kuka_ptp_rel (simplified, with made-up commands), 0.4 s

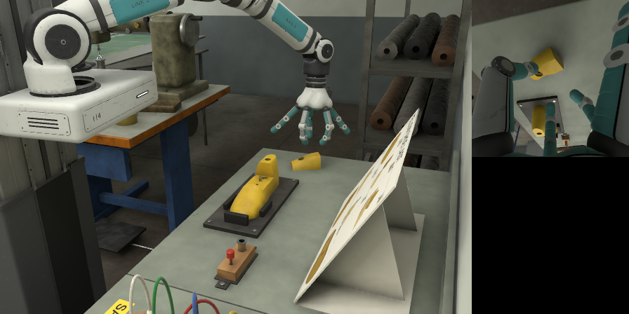R joints -49 67 59 -5 61 122, 509 492 95, -2 -14 -99, 34 -93 13, 68, tips 0 -42 146, 112 -36 130, 25 34 147, -25 34 147, -111 -36 131. Torso joints 779. Camera 729 -790 568, -31 87 -38, 94 33 -4

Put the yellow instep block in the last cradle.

PTP_REL {A1 -0.02, A2 1.06, A3 -0.71, A4 -0.06, A5 -0.44, A6 0.88}
GRIP(68.7)
